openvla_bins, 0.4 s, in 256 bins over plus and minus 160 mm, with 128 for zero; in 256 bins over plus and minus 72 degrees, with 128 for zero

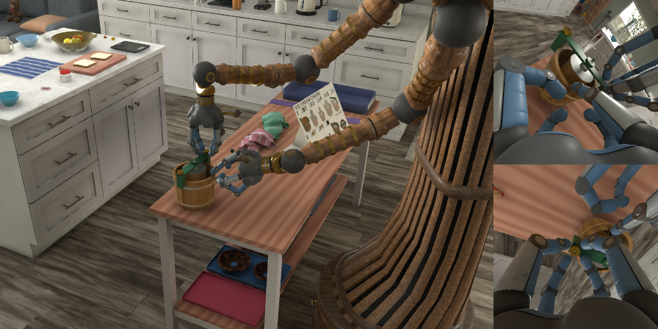R -144 -56 1866, -2 87 50, -75 31 -58, 34, tips 0 -27 179, 27 0 179, 0 27 179, -27 0 178. L -109 27 1807, -93 13 35, -28 -87 -41, 15, tips 0 0 179, 34 0 132, 0 -34 132, -34 0 132. Base. Camera 1714, 2 -87 -50

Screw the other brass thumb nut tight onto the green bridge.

128 128 128 130 57 88 45 128 128 128 128 128 128 128 128 128 128 128 128 128 128 128 128 128 128 0 128 128 128 128 128 128 128 128 128 128 128 128 128 128 128
